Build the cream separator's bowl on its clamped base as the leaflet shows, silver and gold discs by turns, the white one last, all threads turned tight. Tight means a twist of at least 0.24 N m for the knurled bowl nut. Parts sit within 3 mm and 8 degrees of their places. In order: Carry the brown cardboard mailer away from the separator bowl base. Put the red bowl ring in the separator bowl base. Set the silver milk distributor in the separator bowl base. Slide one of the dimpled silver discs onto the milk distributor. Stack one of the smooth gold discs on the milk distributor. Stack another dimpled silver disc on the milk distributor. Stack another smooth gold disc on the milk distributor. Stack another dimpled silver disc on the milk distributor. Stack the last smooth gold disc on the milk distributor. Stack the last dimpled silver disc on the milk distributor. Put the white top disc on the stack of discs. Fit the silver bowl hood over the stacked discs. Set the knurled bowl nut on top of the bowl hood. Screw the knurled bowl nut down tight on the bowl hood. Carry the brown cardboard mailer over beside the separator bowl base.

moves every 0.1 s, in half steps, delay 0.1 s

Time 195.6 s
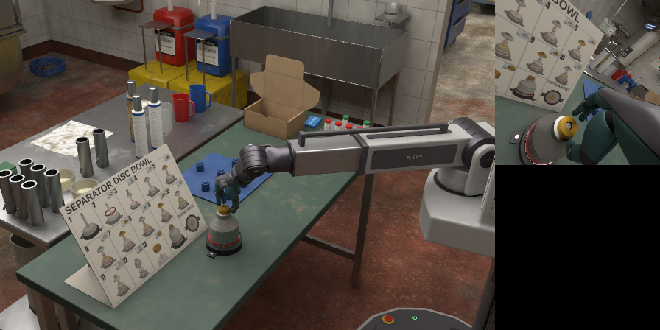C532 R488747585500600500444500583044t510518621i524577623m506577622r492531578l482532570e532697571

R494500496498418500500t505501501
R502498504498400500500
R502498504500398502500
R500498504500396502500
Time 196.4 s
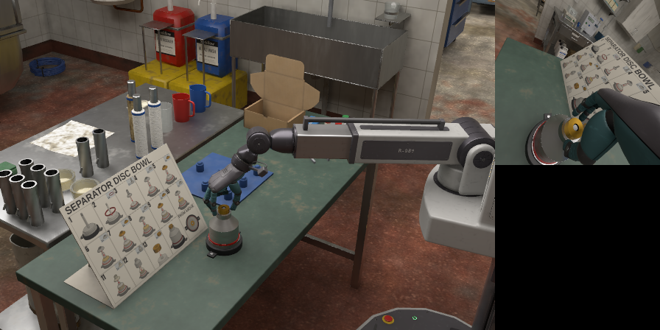C532 R487747583501600501405501470043t515518622i524577623m506577622r492531578l482532570e536697596

R500498506498398502500
R498498506496396500500
R500498504498404500500
R500498504498440500500
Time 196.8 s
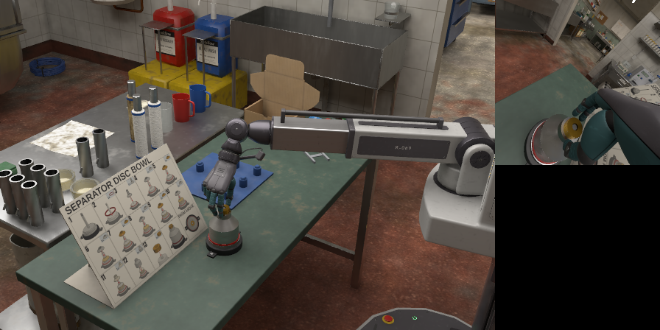C532 R487747583500600501461501408043t515518622i524577623m506577622r492531578l482532570e521697608

R500498504498476500500
hold
hold
Rt500501500i500493500m500499501
Rt500505500i500490500m500496501
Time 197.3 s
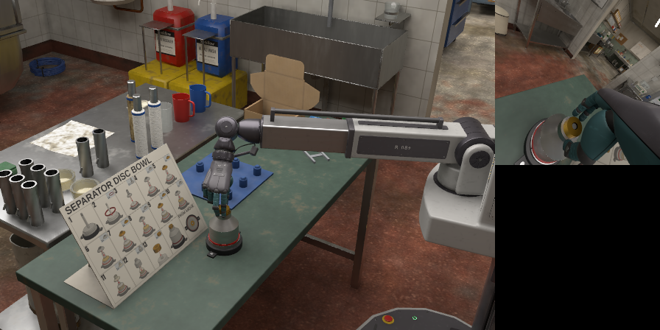C532 R487747583499600500479500402043t515518622i524577623m506577622r492531578l482532570e514697610

Rt500508500i500490499m500492500
Rt500511500i499491499m500490500
Rt500511500i499496500m500489500
Rt500501499i499495499m500500499
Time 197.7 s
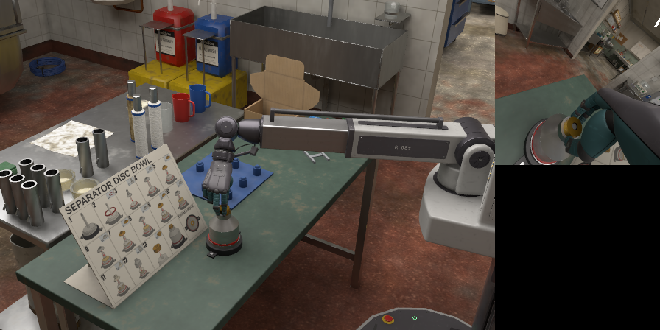C532 R487747583500600500479500402031t515524622i524569623m506571623r492531578l482532570e514697610

Rt501513495i498489498m500496497r500499497l501500498
Rt502521491i498484496m500492495r500499496l501499496
Rr500499496l502499496
Rt503522492i498482496m500490497r500499496l502499496
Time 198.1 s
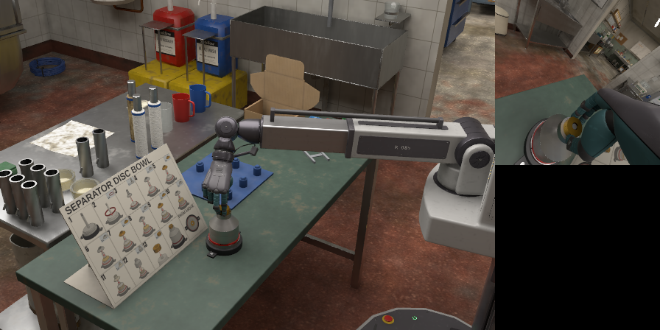C532 R487747583500600500479500402025t515527622i524568623m506567622r492531577l482532569e514697610

Rr500499496l502500496
Rm500491497r500499496l501499496
Rt503523491i497482496r500499496l501499496
R500498502500508500500t504528489i497479495m499489496r500499496l500499496
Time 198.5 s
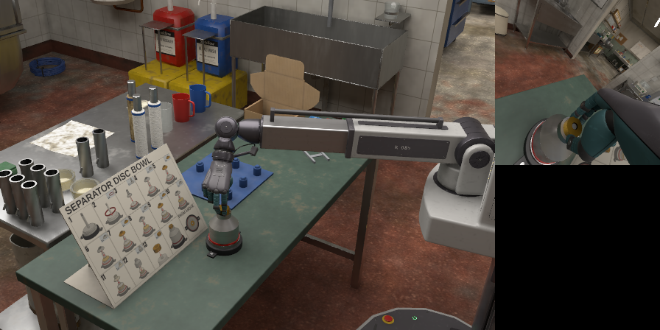C532 R487747583500600500479500402023t515528622i525567623m506565622r492530572l484531563e514697610

R502500502500546498500t504531487i496478494m499487495r500499496
R502500502500588498500t504528488i497480495m499489496r500499496
R502500502500608500500t505525490i497482495m500492497r500499496l500501499
R500500502500602500500t507528488i497481495m500491496r500500496
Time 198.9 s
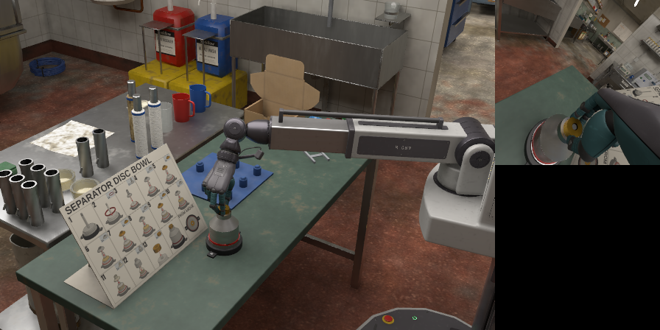C532 R487747583501600500447501415022t513528622i524566623m505564622r492528568l483530559e523697608

R500500502500564502500t508531486i496479494m500489495l500501499
R500500502500524502500
Rm500489496r500501498
Rt507524491i496483496m500493498r500501497l501500500
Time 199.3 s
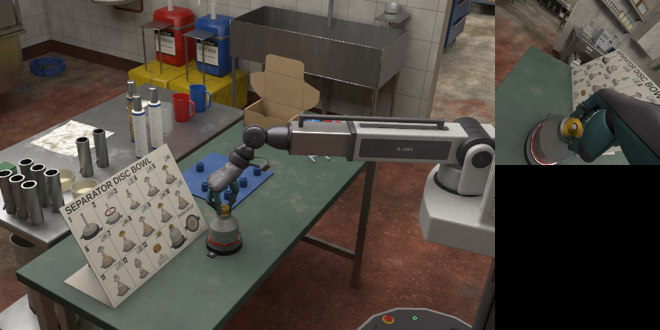C532 R487747583500600500413500450022t513528622i526566623m505564621r492528565l483531557e534697601

Rt507523491i496484496m500494498
Rt508526489i496482495m500492497
R500500500500524500500t508523491i496484496m500494498r499500499
R500500500500570498500t508526489i496482495m500492497
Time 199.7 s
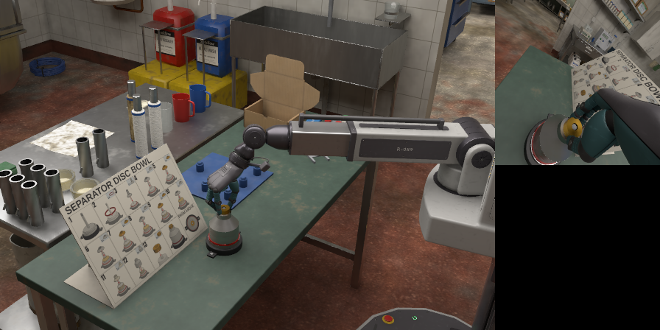C532 R487747583500600500413500450023t513527622i525566623m506564622r493529564l483531556e534697601

R500502500500600498500t508530488i496481495m500491497
R500502500500610500500t508533485i497479494m500490496
R500500500500588502500
R498500500502544502500l500500501
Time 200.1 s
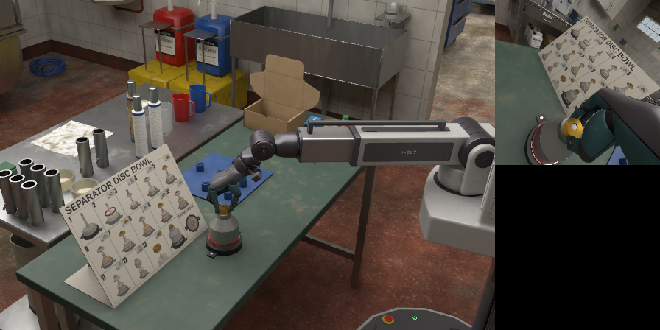C532 R487747583501600499401501511023t514527622i524566623m506564622r492529564l483531556e539697587

R496500500502512500500
hold
Rt510532486
R498502500498524498500
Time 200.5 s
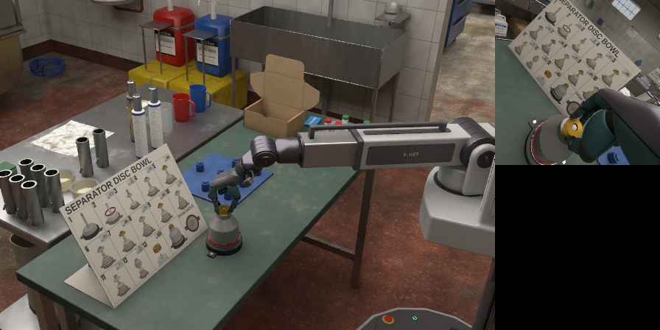C532 R487747583499600500405499530022t512527622i525565623m506564622r492529564l482531557e539697582

R498502500498568498500
R498502498500600498500t511533485i495479494
R498502500500610498500
R496502500502590500500
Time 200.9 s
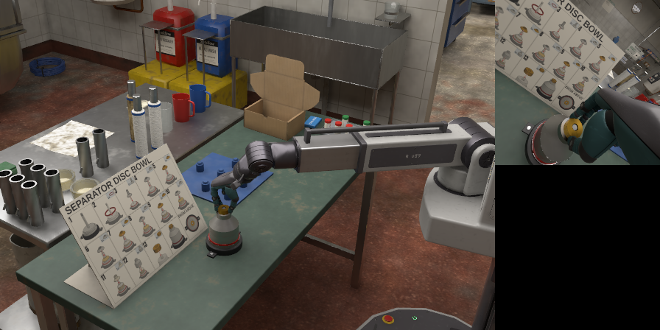C532 R487747583500600499426500567022t510528621i525565623m506565622r492529564l482531557e534697573

R498502502502544500500t517532485m499488495
R500502502500514498500t521532485m499487495
Rt523533484
hold
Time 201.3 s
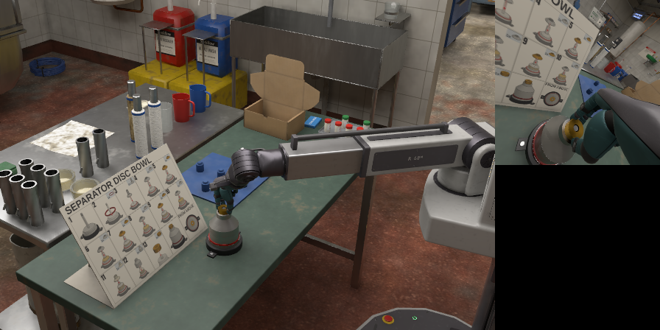C532 R487747583499600501457499590021t505528621i524564623m506566622r492529564l482531557e526697566

Rt513517495i498490498m500493498
Rt499500500i500499500m500501500r500500499
Rt499500500i500501500r500500499
Rt500499500m500501500r499500500
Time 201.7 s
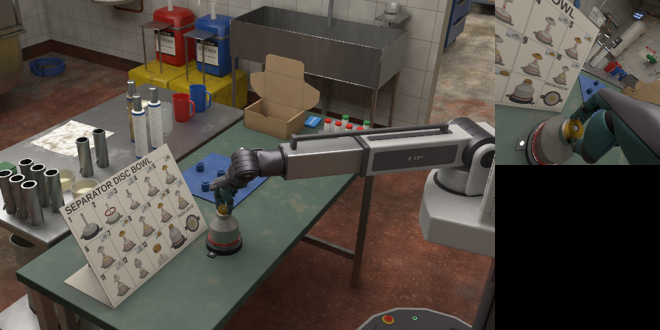C532 R487747583500600501457499590022t505527621i524564623m506566622r492529564l482531557e526697566

Ri499501500m500501500r499500500
R500500502t501499500i499501500m500501500r500500499
Rt502495500i500507500m500505500r500500501l500500501
Rt507492500i499511499m500510500r500500503l500500502
Rt508492501i499514499m500511501r500502510l500501509
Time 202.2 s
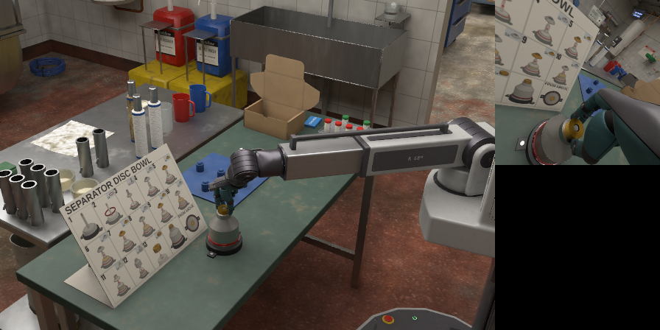C532 R487747583500600500458500591028t504525621i524568624m506570622r492529564l482531557e526697566

Rt507495501i500507499m500506501l500500506
Rt504498501i500501500l500501508
Rt503500500m500499500r499501505l500501506
R500490504i500498500m500498500l500501506
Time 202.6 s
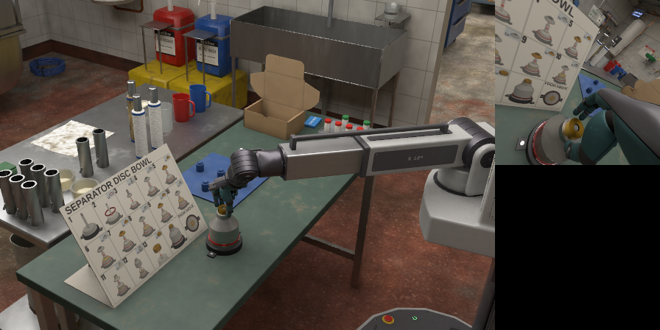C532 R487747583500600500458500591046t513517622i524579623m506579623r492530574l482531565e526697566

R500470504l500501502
R500454502500502500500l500501502
R500446502500506500500
R500440502500510500500
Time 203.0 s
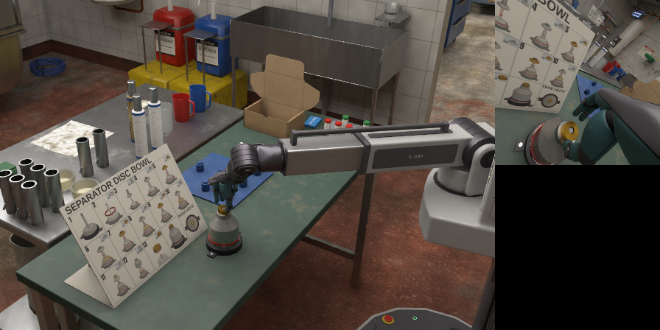C532 R487741583500600500459500591044t515518622i524577623m506578623r491531578l482532569e526692566

R500436502498514500500
R500442502500516500500
R500454502500514500500
R500472502500508498500
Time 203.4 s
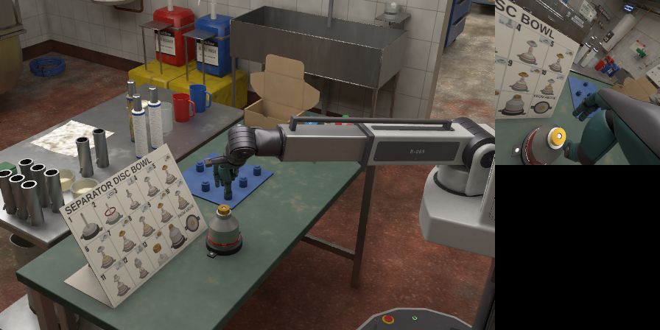C532 R487728583499600500468500595044t515518622i524577623m506577623r491531578l482532570e523681565

R498488504
R498498504
hold
R500500502
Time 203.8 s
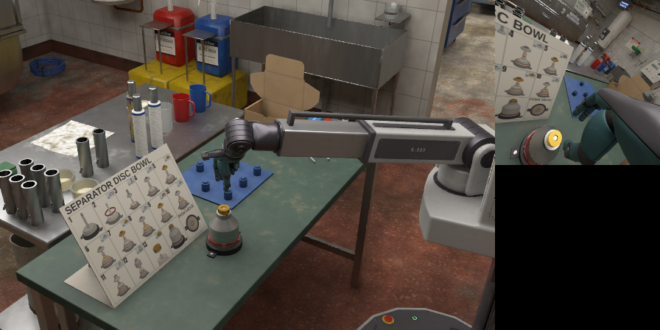C532 R487724583500600500471500596044t515518622i524577623m506577623r491531578l482532570e522678564

Rt500499501i500501500
Rt500493501i500508500m500504500r500501503l500500502
Rt500484502i499517499m500513501r499510524l499504513
Rt501480501i498522497m499522501r496538542l494524531
Rt500479499i498518496m498522499r494563536l491554530
Rm498515498r496556517l492561514
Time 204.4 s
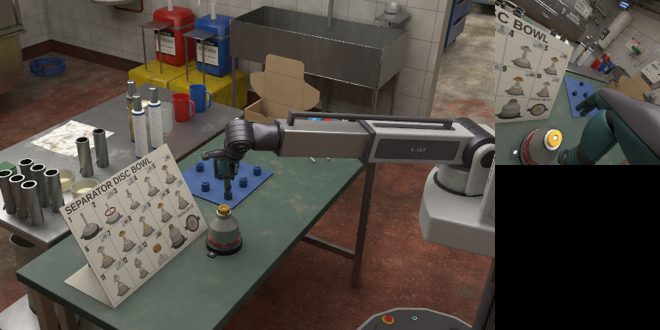C532 R487724583500600500471500596080t515500624i522597621m505595624r487553614l478545594e522678564

Rm499507499r501534501l495541500
Rr502514498l500517495
Rr502509498l500508496
R503498512500502502500t500503500i500497501m500496500r501501498l501498501
